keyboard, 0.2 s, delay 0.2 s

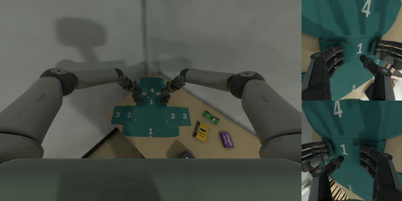R 61 731 480, -50 86 0, 86 50 -2, 40, tips 0 -30 144, 23 28 147, 0 28 147, -23 28 147. L -52 731 481, 51 86 -2, 86 -51 -2, 40, tips 0 30 145, 23 -28 146, 0 -27 147, -23 -28 147. Base. Head 0 57. Camera 774, 0 84 54, 100 0 0

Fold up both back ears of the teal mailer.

R> d9 r33 s6 L> a9 r32 s4
